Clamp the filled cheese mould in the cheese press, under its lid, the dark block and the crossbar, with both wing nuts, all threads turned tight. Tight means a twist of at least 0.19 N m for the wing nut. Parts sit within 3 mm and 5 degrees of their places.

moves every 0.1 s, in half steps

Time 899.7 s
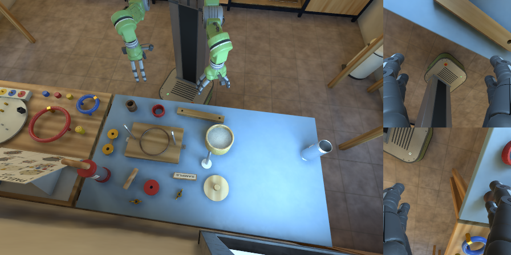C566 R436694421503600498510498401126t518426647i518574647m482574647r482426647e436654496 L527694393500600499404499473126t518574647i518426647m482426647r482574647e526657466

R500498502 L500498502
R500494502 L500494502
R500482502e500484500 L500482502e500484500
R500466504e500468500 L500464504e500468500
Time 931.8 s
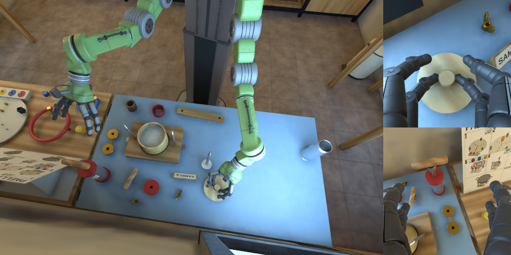C566 R400652324471571435409500540126t518426647i518574647m482574647r482426647e448636430 L527717275450571450429500571047t518531647i518468646m482481649r482520649e554657382

Lm500512497r500487497
Lm500512497
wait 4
L500500502
hold
hold
L500492502
L500482502
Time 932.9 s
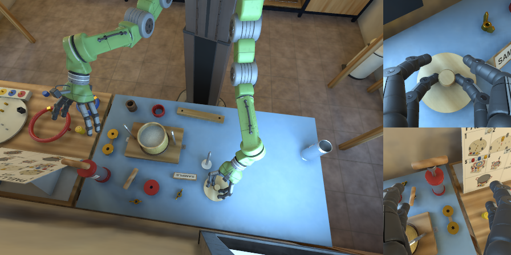C566 R400652324471571435409500540126t518426647i518574647m482574647r482426647e448636430 L527717275450571450429500571047t518531647i518468646m482481649r482519649e554657382

L498466500
L494450495
L480432478500502500500
L460420460500504500500
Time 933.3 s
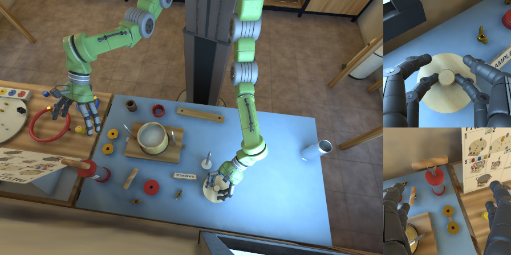C566 R400652324471571435409500540126t518426647i518574647m482574647r482426647e448636430 L526708273450571450429500571047t518531647i518468646m482481649r482519649e554655382

L438414454
L421418464
L408424491
L402432521500498500500
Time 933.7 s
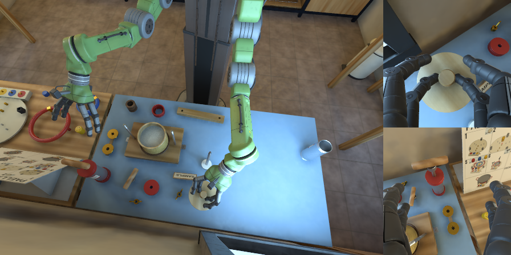C566 R400652323471571436409499540126t518426647i518574647m482574647r482426647e448636430 L508690267450572451430500572047t518531647i518468646m482481649r482519649e549649374

L401444549500496500500
L403454565500494500500e466512545
L408464578500492500500e471516553
L412474582500492500500e475516554
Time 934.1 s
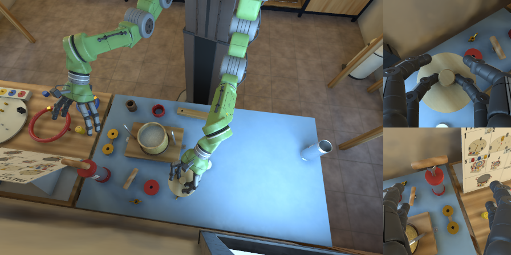C566 R400652324471571435409500540126t518426647i518574647m482574647r482426647e448636430 L489681280453572448427501568047t518531647i518468646m482481649r482519649e542651383

L413480586500492502500
L417484591502494502500
L421486595502494500500
L424490599500492500500
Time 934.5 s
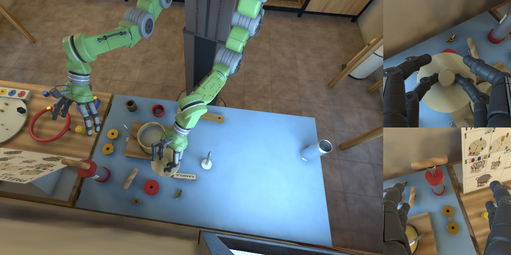C566 R400652324471571436409500540126t518426647i518574647m482574647r482426647e448635430 L474679296455572447423500564047t518531647i518468646m482481649r482519649e539653395

L428496604500492500500
L434498604500494502500
L442504607500494502500
L452514606502494500500
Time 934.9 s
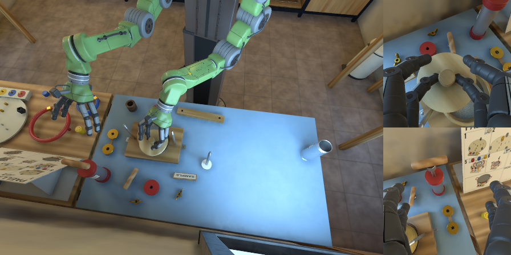C566 R400652324471571435409500540126t518426647i518574647m482574647r482426647e448635430 L459679319458571443420500559047t518531647i518468646m482481649r482519649e539654405

L466522585502494500500
L481526554
L492526525
L499522510500500500500
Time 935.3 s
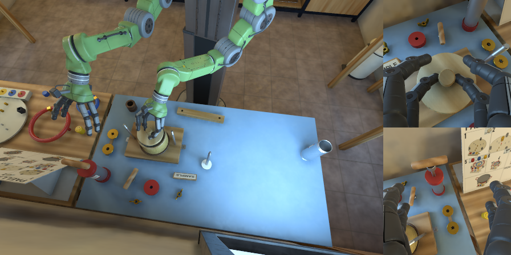C566 R400652324471571435409500540126t518426647i518574647m482574647r482426647e448635430 L455684329460572443418500558047t518531647i518468646m482481649r482519649e540656410

L502512502
hold
hold
hold
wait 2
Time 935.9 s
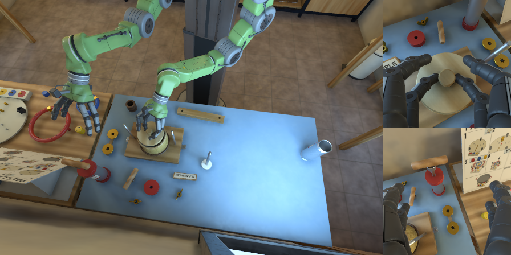C566 R400652324471571435409500540126t518426647i518574647m482574647r482426647e448636430 L455685329460572443418500558047t518531647i518468646m482481649r482519649e541656411

hold
L502498500
hold
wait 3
L502502502
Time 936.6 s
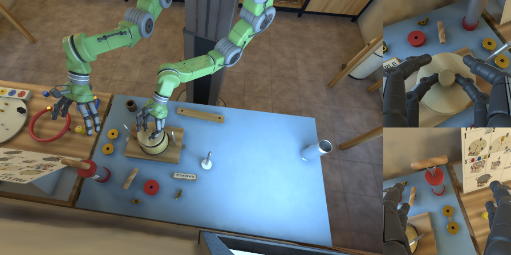C566 R400652324471571435409500540126t518426647i518574647m482574647r482426647e448636430 L455685329460572443418500558047t518531647i518468646m482481649r482519649e541656411

L502508504
L502514504
L504520504
L504524502
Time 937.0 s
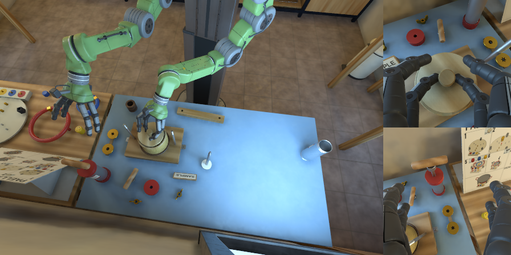C566 R400652324471571435409500540126t518426647i518574647m482574647r482426647e448636430 L455688329460572443418500558047t518531647i518468646m482481649r482519649e541657411

L504526502
L502522500
L502518502
L502512502
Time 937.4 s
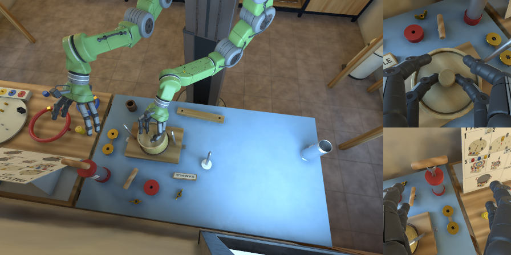C566 R400652324471571435409500540126t518426647i518574647m482574647r482426647e448636430 L455693329460572443418500558047t518531647i518468646m482481649r482519649e542658411

L502506502
L502502502
hold
hold
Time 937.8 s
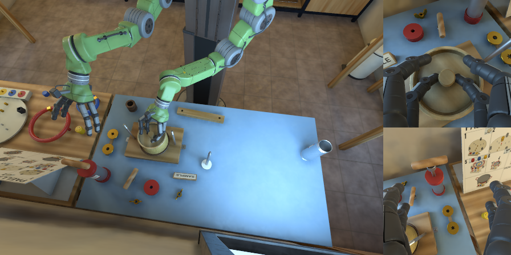C566 R400652324471571435409500540126t518426647i518574647m482574647r482426647e448636430 L455695329460572443418500558047t518531647i518468646m482481649r482519649e542658411

L500500502m500506498r500494498
Lm500501500r500499500
Lt500501500i500499500m500499500r500501500
Lt500502500i500498500m500498500r500502500
Lt500503500i500497500m500498500r500502500
Lt500504500i500496500m500497499r500503499
Lt500505500i500495500m500494498r500506498
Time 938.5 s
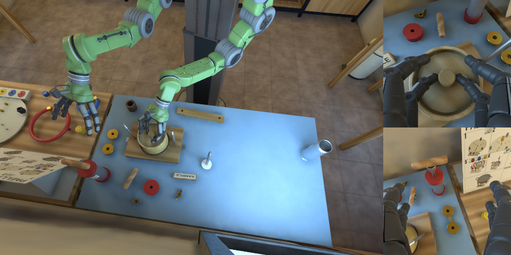C566 R400652324471571435409500540126t518426647i518574647m482574647r482426647e448636430 L455695329460572443418500558052t518534647i518466646m482478649r482522650e542658411

Lt500502500i500497500m500491498r500509498
Lt500499500i500500501m500490498r500510498
Rt500503500i500497500m500497500r500503500 L502496500t500497500i500502500m500493499r500507499
R507504513500504500500t500508500i500492500m500492500r500508500 L502490500t500496500i500504500m500497499r500503499
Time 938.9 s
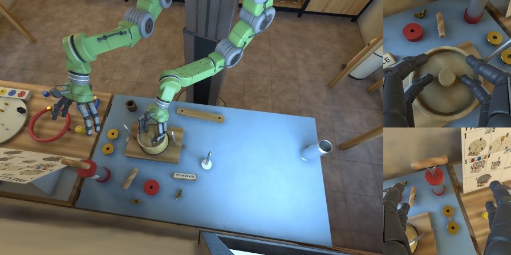C566 R400652324471571435409500540126t518427647i518573647m482573647r482427647e448636430 L455695329460572443418500558055t518535647i518464647m482468647r482532647e542658411

R514514525502510502500t500512500i500488500m500488500r500512500 L502480502i500504500
R526530549502518502500t500511500i500489500m500489500r500511500e527532537 L502462502t500498500e498496500
R534542569504526502500t500508500i500489500m500489500r500511500e518524526 L502444502e493494493
R542560590504530500500t500506500i500489500m500489500r500511500 L502430502
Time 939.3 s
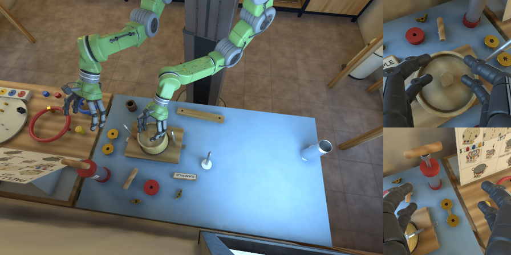C566 R403658332464572441414498551103t518440647i518559647m482559647r482441647e453641437 L455688329460572443418500558049t518533647i518468647m482468647r482532647e541657411

R543566600502530502500t500505500i500489500m500489500r500511500 L502422500
R542578606500526500500t500505500i500489500m500489500r500511500 L509424495
R539582602500522498500t500507500i500491500m500491500r500509500 L517436486500498500500
R537588598502518496500t500508500i500496500m500496500r500504500 L536464461500494500500
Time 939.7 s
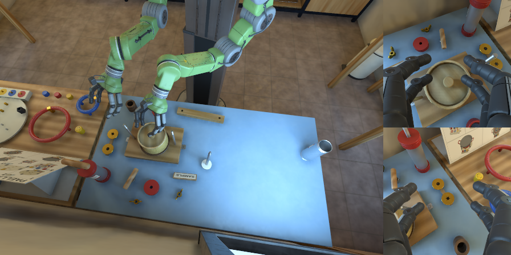C566 R411671351454572448423498564086t518446647i518548647m482548647r482452647e461646457 L456675329460571443418500558049t518532647i518468647m482468647r482532647e539654409

R537592594502516496500t500509500i500497500m500497500r500503500 L554492439500492500500
R538594590500514496500t500499500i500495500m500495500r500505500 L565516430498492500500
R540596586500512498500t500509499i500479497m500479497r500521497 L562526436498494500500
R537588578500510498500t500501500i500499500m500499500r500501500 L549526454498494500500
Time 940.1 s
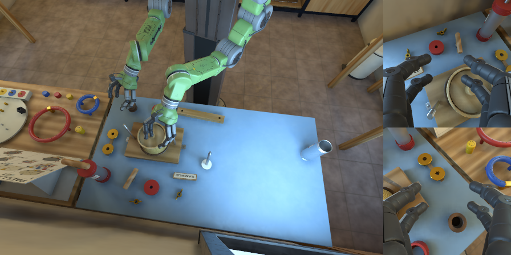C566 R419692371450573454431500573069t518453647i518539647m482539647r482461647e465647476 L468675315463571441415500553049t518532647i518468647m482468647r482532647e541654407

R530574569502510498500t500504500 L531514473
R519554550502508498500 L515508489
R513534531500504498500i500505500m500505500r500495500
R507516515
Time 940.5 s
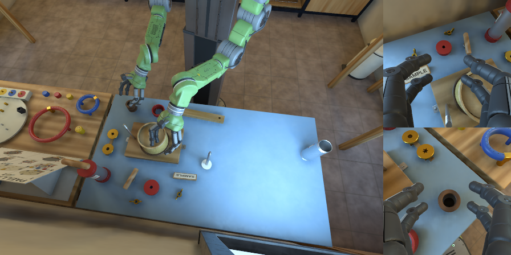C566 R423704382449574457435500576069t518457647i518542647m482542647r482458647e464647485 L472677311464571440415500552049t518532647i518468647m482468647r482532647e542655406

L500498500
hold
hold
hold
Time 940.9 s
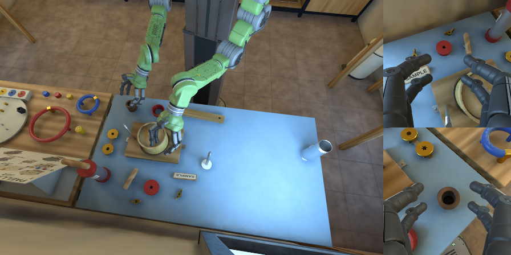C566 R424705383449574457435500576070t518457647i518543647m482543647r482457647e464647486 L472677311464571440415500552049t518532647i518468647m482468647r482532647e542655406

hold
R502498502
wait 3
R500502500 Le504486504
R496508498
R492520495500502500500
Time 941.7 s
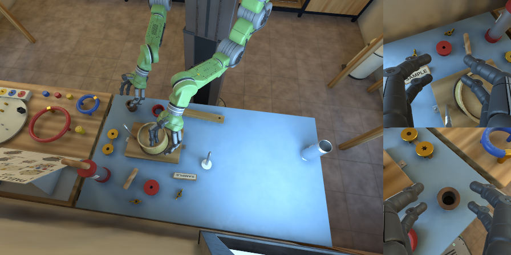C566 R423705382449574457435500576070t518457647i518543647m482543647r482457647e465646485 L472677311464571439415500552049t518532647i518468647m482468647r482532647e542653406

R489534493
R487534491
R487534491
R491526493
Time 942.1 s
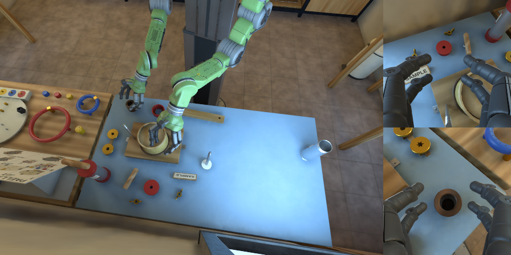C566 R421712380449574457436500577070t518457647i518543647m482543647r482457647e465649481 L472677311464571440415500552049t518532647i518468647m482468647r482532647e542653406

R494516497
hold
R500500502
hold
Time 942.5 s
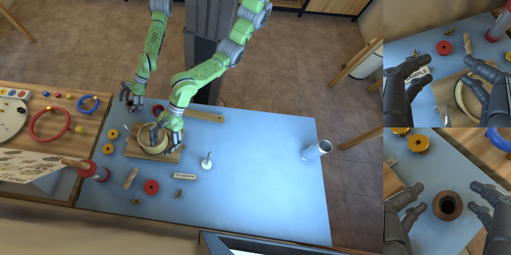C566 R420715380449574457436500577070t518457647i518543647m482543647r482457647e465650480 L472677311464571440415500552049t518532647i518468647m482468647r482532647e542653406

hold
Rm500491500r500508500
Rm500488501r500512501
Rm500488501r500512501
Rm500489501r500511501
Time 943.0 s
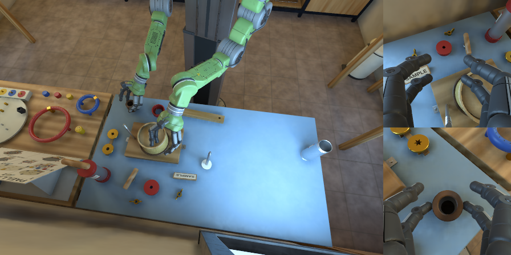C566 R420715380449574457436500577070t518457647i518543647m482532648r482468648e465650480 L472677311464571440415500552049t518532647i518468647m482468647r482532647e542653406

Rm500488500r500512500
Rm500488499r500512499
Rm500486498r500514498
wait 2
R502492502 L513494495502498500500
R502482500 L525488486502494500500
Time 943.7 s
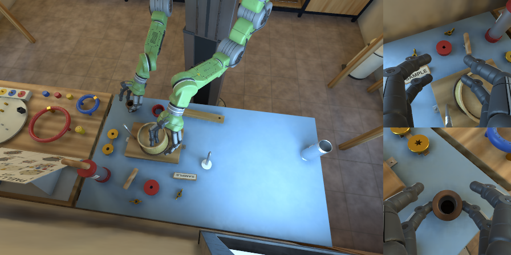C566 R420714380449574457436500577070t518457647i518543647m482529649r482471649e465650481 L473677310464571440414500552049t518532647i518468647m482468647r482532647e542653406

R502462498e499502506 L549476470506488499500
R507448495500498500500 L570466458508482499500
R523432474500488500500 L591456446512478499500
R539420447500478502500 L604456440514474499500
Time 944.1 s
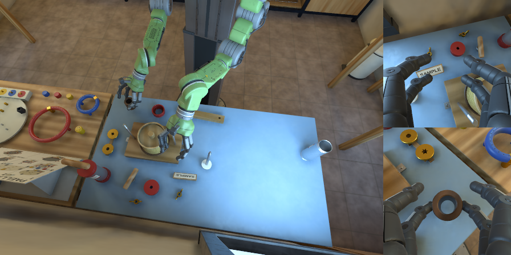C566 R421705378450574456434500575070t518457647i518543647m482529649r482471649e465649481 L486671302471575440409498542049t518532647i518468647m482468647r482532647e542650402

R553416427500468502500 L614458441514472499500
R560422417500464500500 L620466447512472499500
R563426412500464498500 L625474456512474501500
R565430412500462500500 L630482464512474503500
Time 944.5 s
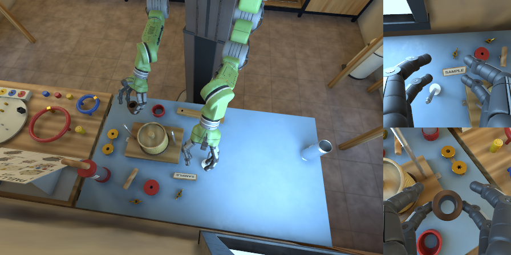C566 R431690363460574446420500560070t518457647i518543647m482529649r482471649e462648472 L507665292480580443404495526049t518532647i518468647m482468647r482532647e544644394

R567436408500462500500 L633488474510474505500
R569446406500462500500 L634498485508474505500
R572458402500460498500 L633504491508472505500
R567470404498460498500 L633508495508472505500
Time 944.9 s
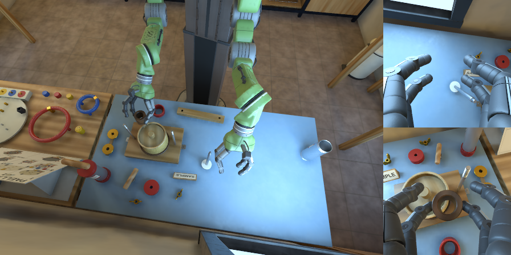C566 R446678344475574438407499537070t518457647i518543647m482529649r482471649e461647456 L534663287487583446401490508049t518532647i518468647m482468647r482532647e550642391

R552490423498470498500 L633510497506472505500
R533506451498480500500 L633514501506474505500
R514518479e499502486 L620514503506476505500e532502485
R504518496 L604512506506480505500
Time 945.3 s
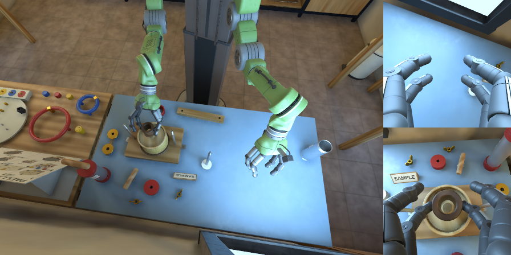C566 R456678329487574434402499518070t518457647i518543647m482529649r482471649e462647446 L565667286494585448402485486049t518532647i518468647m482468647r482532647e557641390

L572506505504484502500
R498504504 L546502504502490500500
L520500502
L504500502500498500500
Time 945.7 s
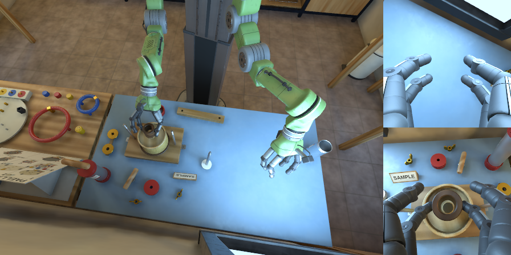C566 R456680329488574434402499518070t518457647i518543647m482529649r482471649e462647446 L576668286496586450404484479048t518532647i518468647m482468647r482532647e560641388

hold
hold
R500498504
hold
R500498504
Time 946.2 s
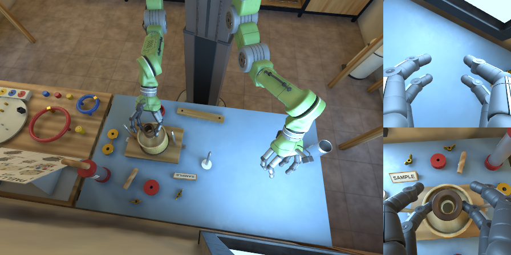C566 R456680329488574434402499518070t518457647i518543647m482529649r482471649e462647446 L576668286497586450404484478048t518532647i518468647m482468647r482532647e560641388

R497498506 L498498504
hold
L498496504
L498496504
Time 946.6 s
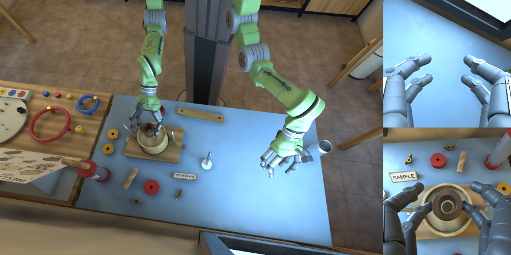C566 R456680329488574434402499518070t518457647i518543647m482529649r482471649e462647447 L576668286497586450404484478048t518532647i518468647m482468647r482532647e560641388

hold
R500498502
R500500502
R500506502
R500512502
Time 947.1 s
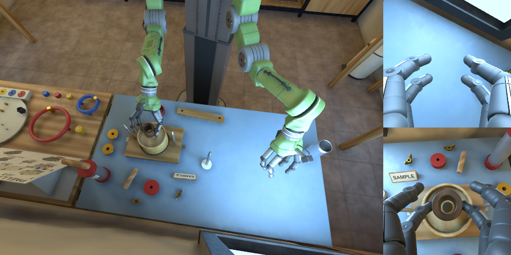C566 R456680329488574434402499518070t518457647i518543647m482529649r482471649e462647447 L576668287497586450404484478048t518532647i518468647m482468647r482532647e560641388

R500518502
R500522502
R500526502
R500526502
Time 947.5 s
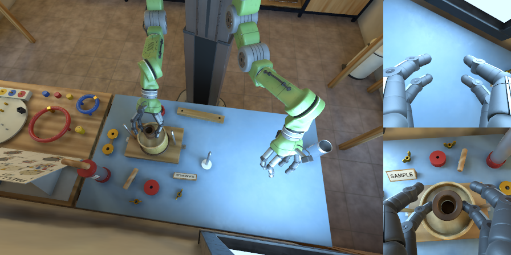C566 R456685329488574434402500518070t518457647i518543647m482529649r482471649e462649447 L576668287497586450404484478048t518532647i518468647m482468647r482532647e560641388

R500522504
R500516502
R500510502
R500506502
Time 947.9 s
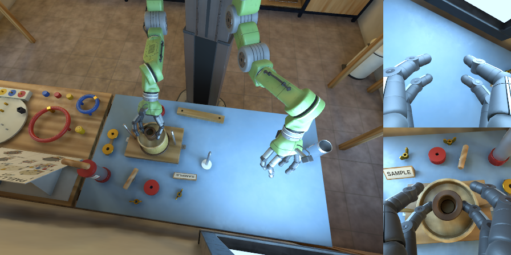C566 R456689329488574434402499518070t518457647i518543647m482529649r482471649e462650447 L576668287497586450404484478048t518532647i518468647m482468647r482532647e560641388

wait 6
R498500502
hold
hold
hold
Rm500493499r500507499
R500502504m500499500r500501500
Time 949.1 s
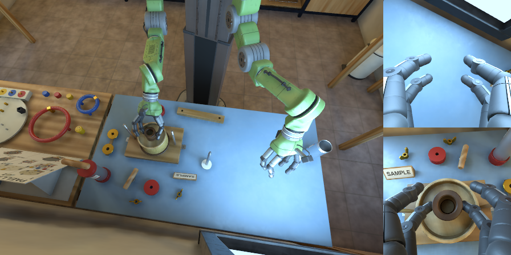C566 R456689328488574434402500518070t518457647i518543647m482529649r482471649e462650447 L576668287497586450404484478048t518532647i518468647m482468647r482532647e560641388

Rt500499500i500501500m500501500r500499500
R500500502t500498500i500502500m500502500r500498500
hold
Rt500499500i500501500r500499500
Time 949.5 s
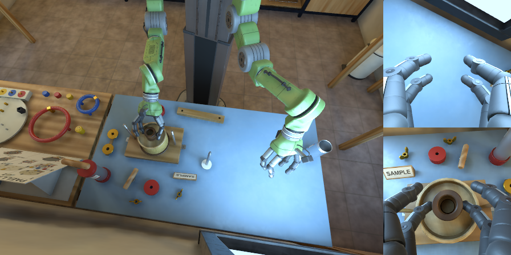C566 R456689328488574434402499518073t518455647i518544647m482531649r482469649e462650447 L576668286497586450404484478048t518532647i518468647m482468647r482532647e560641388

Rt500502500i500498500
Rt500504500i500497500m500503499r500497499
R500496504t500502500m500501498r500499498
R499492510t500506500i500493500m500501498r500499498
R500484516i500495499m500500498
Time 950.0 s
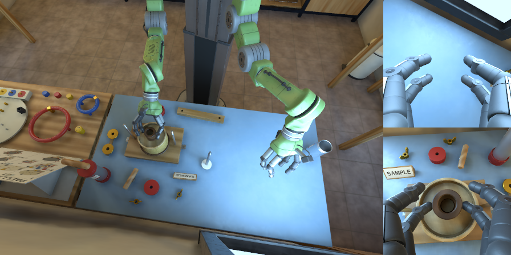C566 R456689329488574434402499518066t518459647i518541647m482532648r482468647e462650447 L576668287497586450404484478048t518532647i518468647m482468647r482532647e560641388

R504472526500498500500t500505500i500495500
R513464537500496500500t500505500i500495500
R533474551501480508500t500505499i500495500
R558492562502462516500t500505499i500494499m500494499r500507498
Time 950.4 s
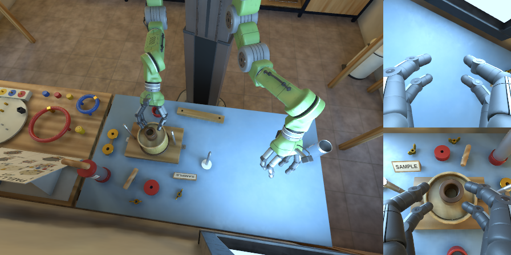C566 R461683337491574433400496509051t518467647i518534646m482532646r482468647e461648454 L576668287497586450404484478048t518532647i518468647m482468647r482532647e560641388

R582516568506446525500t500502500i500498500m500501500r500500499
R598532570509434531500m500501500r500499500
R604548568517428534500
R604556564525426533500
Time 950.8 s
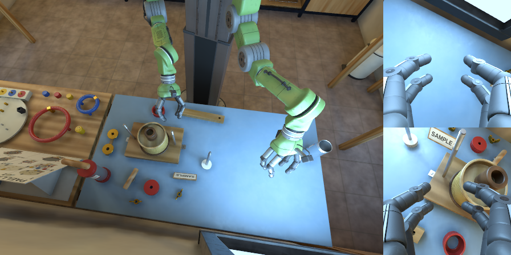C566 R481690351504579439410476464049t518468647i518533646m482532646r482468647e460648464 L576668287497586450404484478048t518532647i518468647m482468647r482532647e560641388

R599560558531426529500
R593562553536426525500
R590562549542428520500
R586558544545430516500
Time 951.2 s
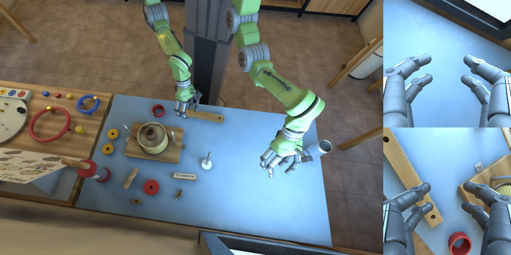C566 R500703362513593466444479420049t518468647i518533647m482532646r482468647e462648457 L575668287497586450404484478048t518532647i518468647m482468647r482532647e560641388

R575552539543436510500
R563546534538444506500
R544532524528460501500
R527518517518474498500
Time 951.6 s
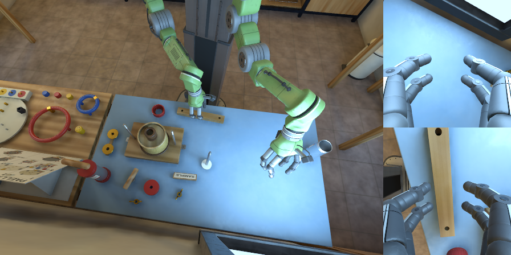C566 R512712368516598493475497403049t518468647i518533647m482532646r482468647e468647443 L576668286497586450404484478048t518532647i518468647m482468647r482532647e560641388

R511510511510488499500
R503502506
hold
hold
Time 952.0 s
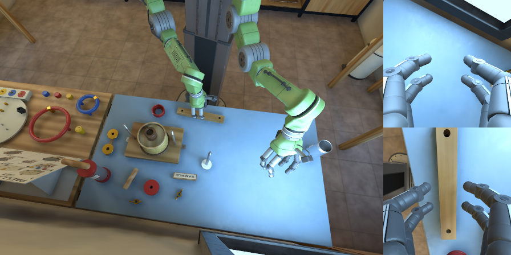C566 R513712369517599497479500402049t518468647i518533647m482532646r482468647e469646441 L576668287497586450404484478048t518532647i518468647m482468647r482532647e560641388

R500504500
R500512500
R500522502
R498532502
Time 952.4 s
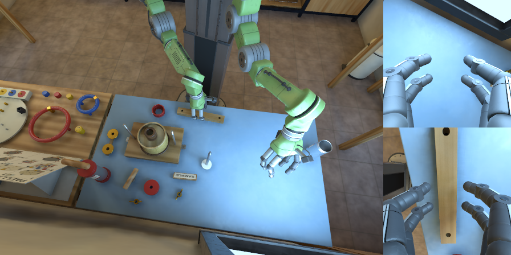C566 R513715369517599497479501402049t518468647i518533647m482532646r482468647e469647441 L576668286497586450404484478048t518532647i518468647m482468647r482532647e560641388

R498536502
R498536502
R500526502
R500516502
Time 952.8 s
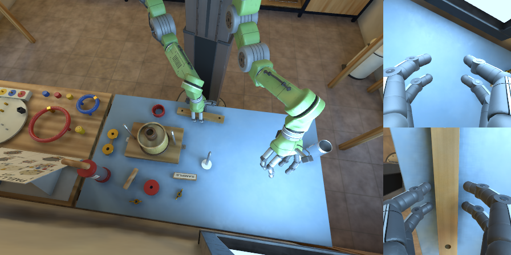C566 R513722369517599497479501402049t518468647i518533647m482532646r482468647e469649440 L576668287497586450404484478048t518532647i518468647m482468647r482532647e560641388

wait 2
R500498502
hold
R500500502t500503500i500497500m500498500r500503500
Rt500505500i500492500m500492500r500508500
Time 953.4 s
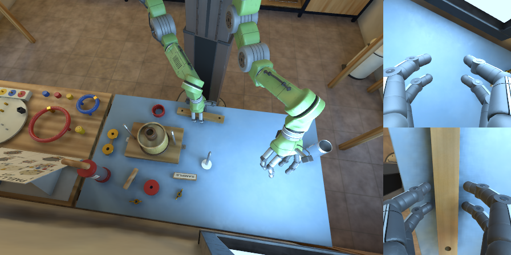C566 R513723369517599497479500402049t518468647i518533647m482532646r482468647e470650440 L576668287497586450404484478048t518532647i518468647m482468647r482532647e560641388

Rt500505500i500490500m500490500r500505500
R500500502t500506500i500495500m500496500r500505500
Rt500506500i500495500m500496500r500505500
Rt500503499i500496499m500496499r500505499
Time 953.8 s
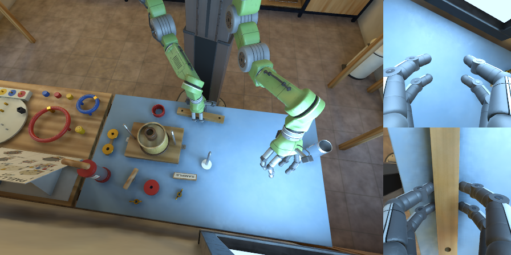C566 R513723369517599497479500402033t518475647i518525647m482525646r482475647e470650440 L576668287497586450404484478048t518532647i518468647m482468647r482532647e560641388

Rt500511496i500482494m500482494r500518494
Rt500519492i500470487m500471488r500528488
Rr500528488
Ri500473489m500474490r500527489
Rr500526490
Rt500517494m500475490
Ri500474490
R498494504
